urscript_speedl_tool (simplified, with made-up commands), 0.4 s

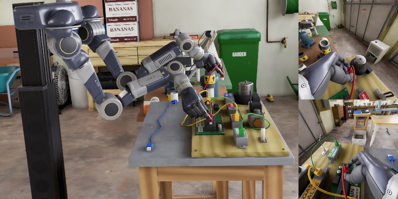R 202 482 1605, 61 79 -10, -19 2 -98, 7, tips 16 31 124, 16 61 125, 7 45 62, -10 43 56, -22 42 51. L 308 382 1962, 59 78 -19, -31 0 -95, 7, tips 15 -32 124, 15 -63 125, 6 -45 62, -10 -43 56, -22 -42 51. Base. Camera 556, -1 24 97, 100 5 0

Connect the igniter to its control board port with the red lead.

right: speedl(in_tool([0.001, 0.001, 0.000, 0.07, 0.01, -0.09]), a=5)
right: rq_move(255)
right: set_thumb([0.002, 0.017, -0.009])
right: set_index([0.004, -0.018, -0.011])
right: set_middle([0.000, 0.000, 0.000])
right: set_ring([0.000, 0.000, 0.000])
right: set_little([0.000, 0.000, 0.000])
left: speedl(in_tool([0.000, 0.000, 0.000, 0.00, 0.00, 0.00]), a=5)
left: rq_move(255)
left: set_thumb([-0.003, 0.000, 0.000])
left: set_index([0.000, 0.000, 0.000])
left: set_middle([0.000, 0.000, 0.000])
left: set_ring([0.000, 0.000, 0.000])
left: set_little([0.000, 0.000, 0.000])
set_base([0.000, 0.000, 0.000])
